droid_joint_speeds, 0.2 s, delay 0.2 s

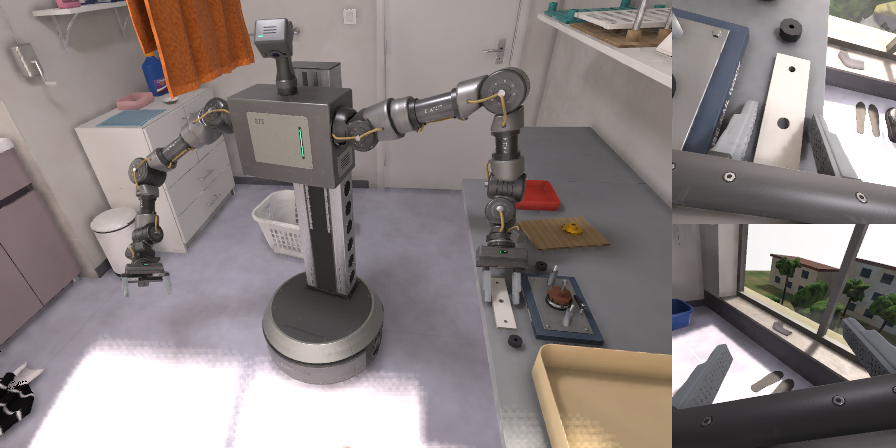R joints 35 56 -87 80 30 35 -142, 538 -302 707, 60 80 -7, 74 -52 41, 110. L joints -2 115 -78 111 39 -11 -75, 334 697 836, 75 18 -64, 23 -97 0, 52. Torso joints 631. Base. Camera 1077 644 1514, -74 -37 -56, -41 91 -7

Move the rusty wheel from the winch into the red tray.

[0.00, 0.00, 0.00, -0.01, 0.00, 0.01, 0.00, 0.00, 0.00, 0.51, 0.15, 0.26, -0.47, -0.41, 0.87, 0.53, 0.000, 0.000, 0.000, 0.00]
